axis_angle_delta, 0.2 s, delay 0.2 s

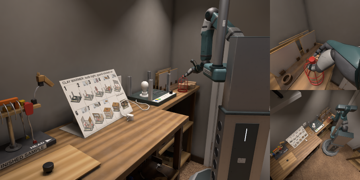R 461 262 128, 20 72 -67, 96 -28 0, 22, tips 15 21 124, 15 73 125, 6 43 74. Base. Camera -1246 591 471, 96 5 -27, 6 -100 0

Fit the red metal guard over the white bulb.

position: 0.0 0.2 -0.2; rotation: -0.04 0.03 1.00 0.2; gripper: 1.8; thumb: 0.0 0.6 0.0; index: 0.0 -0.4 0.0; middle: 0.0 0.0 0.0
base: 0.0 0.0 0.0
